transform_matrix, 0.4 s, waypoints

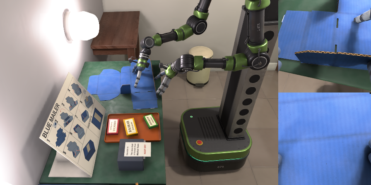R 586 -11 18, 39 -3 -92, -1 -100 3, 126, tips 0 -76 145, 12 74 147, -12 75 146. L 458 137 64, 64 8 -76, 3 -100 -7, 126, tips 0 75 145, 12 -74 147, -12 -74 147. Base. Camera 591 1269 953, -1 -77 -64, -100 6 -5
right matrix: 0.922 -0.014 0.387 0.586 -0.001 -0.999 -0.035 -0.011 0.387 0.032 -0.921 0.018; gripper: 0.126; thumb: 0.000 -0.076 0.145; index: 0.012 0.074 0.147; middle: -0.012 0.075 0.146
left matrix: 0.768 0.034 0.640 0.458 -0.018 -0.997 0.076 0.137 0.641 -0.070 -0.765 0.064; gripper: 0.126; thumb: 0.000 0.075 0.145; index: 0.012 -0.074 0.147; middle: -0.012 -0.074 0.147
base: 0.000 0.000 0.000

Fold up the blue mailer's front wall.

right matrix: 0.929 -0.010 0.370 0.582 0.001 -1.000 -0.029 -0.011 0.370 0.028 -0.928 0.005; gripper: 0.118; thumb: 0.000 -0.068 0.148; middle: -0.012 0.050 0.152
left matrix: 0.880 0.040 0.474 0.501 -0.001 -0.996 0.086 0.143 0.476 -0.076 -0.876 0.051
